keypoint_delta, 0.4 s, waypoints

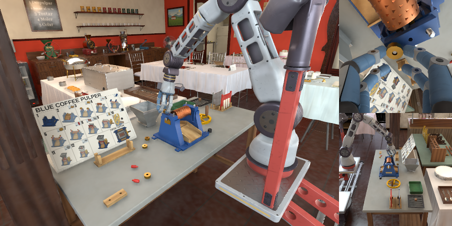R -47 368 949, -25 97 -7, 28 0 -96, 24, tips 18 -21 147, 18 19 147, -18 19 147, -18 -18 147. Base. Camera 550, -1 38 92, 100 3 0

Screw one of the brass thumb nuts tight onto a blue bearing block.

R500500491519501517480501553t500514495i500481492m500482492r500518492 B500500500
